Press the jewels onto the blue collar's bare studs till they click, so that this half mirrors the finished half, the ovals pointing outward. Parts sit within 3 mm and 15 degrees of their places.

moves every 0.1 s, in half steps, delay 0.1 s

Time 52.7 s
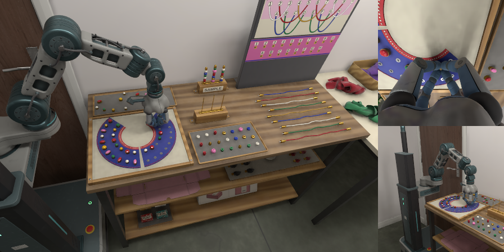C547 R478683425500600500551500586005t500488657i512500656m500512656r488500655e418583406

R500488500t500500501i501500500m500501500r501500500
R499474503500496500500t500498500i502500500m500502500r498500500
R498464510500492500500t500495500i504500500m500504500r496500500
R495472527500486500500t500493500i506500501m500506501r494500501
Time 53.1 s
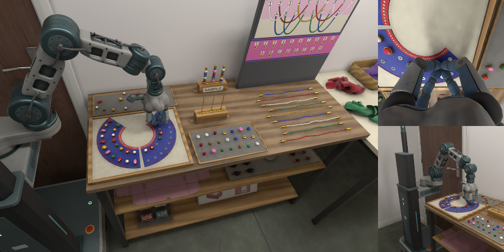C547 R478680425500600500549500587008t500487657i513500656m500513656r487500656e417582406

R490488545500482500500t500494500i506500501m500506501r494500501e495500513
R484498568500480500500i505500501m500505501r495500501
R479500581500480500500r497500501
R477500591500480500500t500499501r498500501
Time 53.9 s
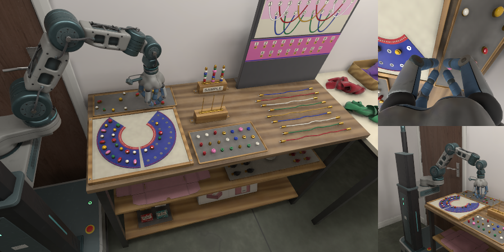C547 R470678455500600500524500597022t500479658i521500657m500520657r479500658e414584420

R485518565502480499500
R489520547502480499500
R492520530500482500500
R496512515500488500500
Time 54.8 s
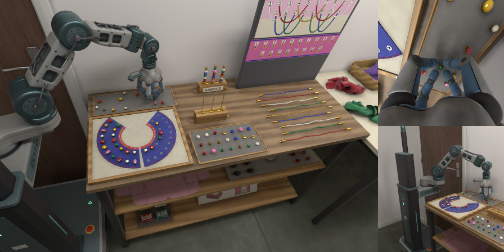C547 R467683469500600500506500600022t500479658i521500657m500520657r479500658e414589430

R513524509
R504522505
R500512500
hold
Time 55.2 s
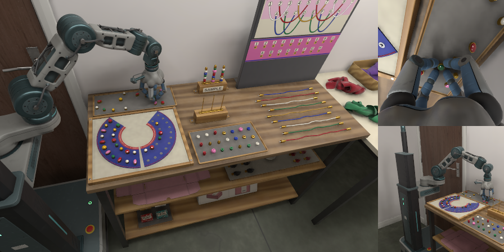C547 R469687471500600500507500600022t500479658i521500657m500520657r479500658e416592431

R500504500t500499500
hold
Rt500505500i495500500m500496500r505500500
hold
Rm500496500r505500500
Rt500505500i495500500m500496500r505500500
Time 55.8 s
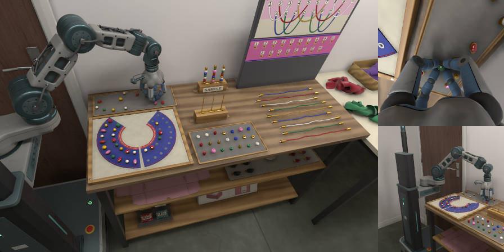C547 R469687471500600500507500600016t500483658i518500657m500518657r482500658e416592431

Rt500501499i498500499m500498499r502500499
Rt500501499
R500504500r502500498
R500496500i498500499
R500486500
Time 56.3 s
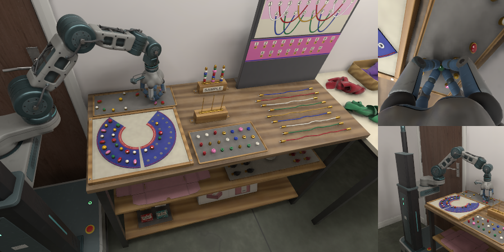C547 R469687471500600500507500600015t500484657i517500657m500517657r483500658e416592431

R501470497
R500458491500498500500
R501458471500496500500
R505466445500494500500
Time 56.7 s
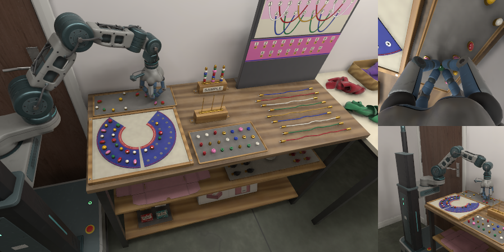C547 R469682470500600500506500600015t500484657i517500658m500518657r484500657e415590430

R508480419
R507494404501496502500
R507500395501494502500e500476431
R509500394498494501500e501480433
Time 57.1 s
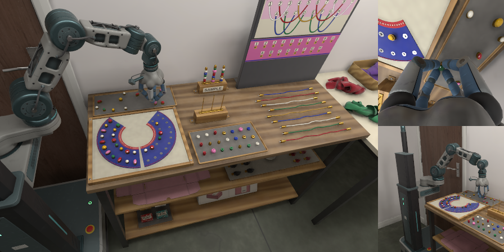C547 R471677454500600501503499600015t500484657i517500658m500518657r484500657e413584420

R508502405498494501500
R505506422500494500500
R503510445500496500500
R502510463498496501500
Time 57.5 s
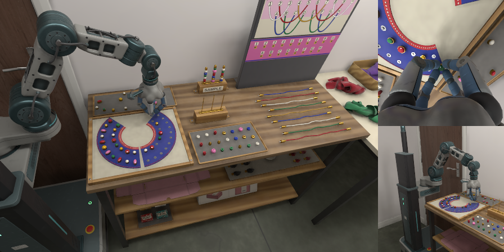C547 R472678434500600501498499600015t500484657i517500658m500518657r484500657e413580407

R500518482
R500522496
R500514500
hold
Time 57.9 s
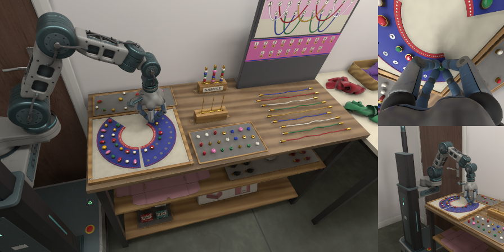C547 R473681429499600500496500600015t500484657i517500658m500518657r484500657e415580405

hold
R500506500t500502499i496500498m500496498r503500499
R501512502501500497500t500505498i491500496m500491496r508500497
R501514502t500509495i486500492m500486493r513500493
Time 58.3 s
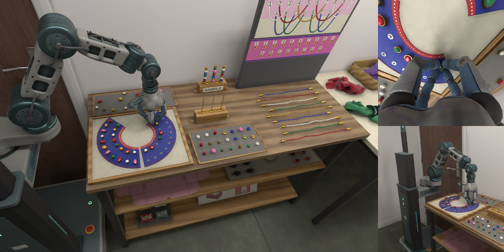C547 R473683429500600500497500600014t500484657i517500657m500517657r484500657e415581406

R500512500t500510495i485500492m500486493r514500493
R500514500
R500518500
R500520500t500508496
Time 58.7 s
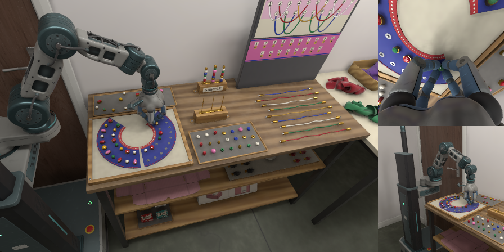C547 R473684429501600501497499600012t500485656i516500657m500516656r485500657e415581406

Rt500509496r514500493
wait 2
R500502500t500504498i493500497m500493497r507500497
R500488500t500500499i499500500m500501500r499500500
R499474503498504501500t500498500i502500500m500502500r498500500
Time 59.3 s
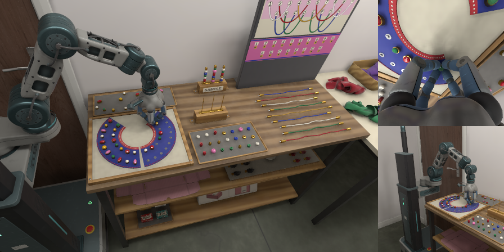C547 R473684429501600501497499600012t500485657i516500657m500516657r485500657e415581406

R497462508500512500500t500497500i503500500m500503500r497500500
R491472527500520500500t500495501r496500500
R484484545500526500500t500496501i503500501m500503501r496500501
R475494569500528500500
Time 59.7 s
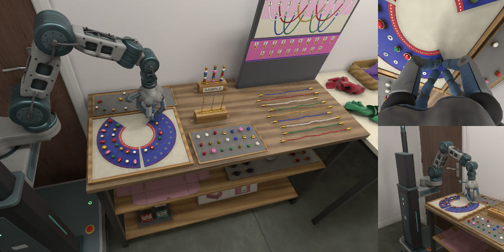C547 R471678433501600500507500600018t500482657i518500657m500519657r482500657e413579407

R470498585500528500500i502500501
R468500591500526500500t500499500
R466500592500526500500i501500500m500501500r499500500
R466504592501528502500
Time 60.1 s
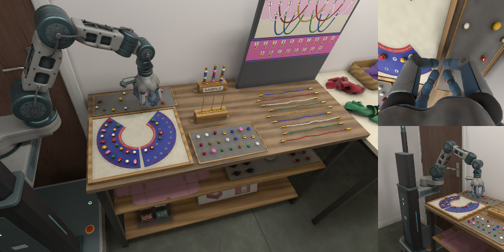C547 R465677451501600500527500596021t500480657i520500658m500520657r480500658e409580416

R467510589501528502500
R472516580500528500500
R476518567502528499500
R481520549502528499500
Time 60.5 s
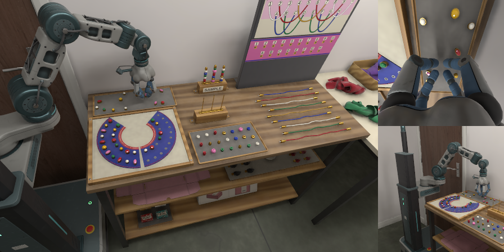C547 R458680469500600500547500588022t500479657i520500657m500521657r479500658e407583428

R489518532500526500500
R496512515500516500500
hold
R499500498
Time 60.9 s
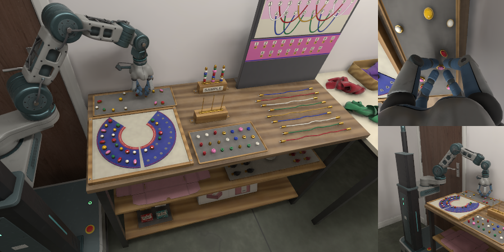C547 R457683475500600500559500580022t500479657i520500657m500521657r479500658e407585434

hold
R502502499
R512510501500502500500
R521518501
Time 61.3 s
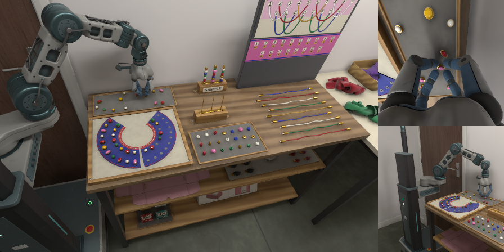C547 R457683475500600500559500580022t500479657i520500657m500521657r479500658e407585434

R516522501
R507522501
R500514500
hold
